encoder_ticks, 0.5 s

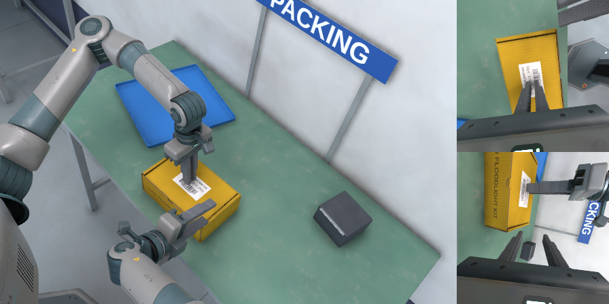R joints 118 10 -113 136 22 -73 28, 542 134 960, 75 56 -35, 28 21 94, 54. L joints 123 55 -112 117 109 -82 4, 523 284 907, 5 -7 -100, -82 -58 0, 10. Torso joints 521. Base. Camera 395 -356 1827, 22 60 -77, 97 -20 12
3386,2156,761,3597,2293,1214,2365,54,3451,2673,772,3384,3286,1118,2088,10,521,0,0,2048

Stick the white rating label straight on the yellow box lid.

3435,2288,743,3599,2306,1341,2307,64,3430,2622,752,3360,3279,1103,2104,11,521,0,0,2049
